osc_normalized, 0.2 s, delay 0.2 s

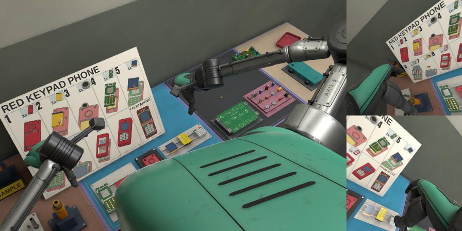R 411 -427 179, -1 0 -100, 95 -32 -1, 45, tips 15 4 123, 15 84 118, 6 43 74, -10 40 67, -21 39 60. L 476 -9 230, 0 0 -100, -100 0 0, 96, tips 15 12 123, 21 -106 124, 4 -106 125, -13 -107 122, -28 -104 102. Base. Camera -19 155 956, 41 -51 -76, -77 -64 2

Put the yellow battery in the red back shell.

[-0.015, 0.028, -0.146, -0.007, -0.015, -0.378, 0.46, 0.007, 0.014, -0.007, -0.001, 0.003, 0.000, 0.000, 0.000, 0.000, 0.000, 0.000, 0.000, 0.000, 0.000, 0.000, 0.000, 0.000, 0.000, 0.000, 0.000, 0.000, -1.00, 0.000, 0.000, 0.000, 0.000, 0.000, 0.000, 0.000, 0.000, 0.000, 0.000, 0.000, 0.000, 0.000, 0.000, 0.000, 0.000, 0.000, 0.000]
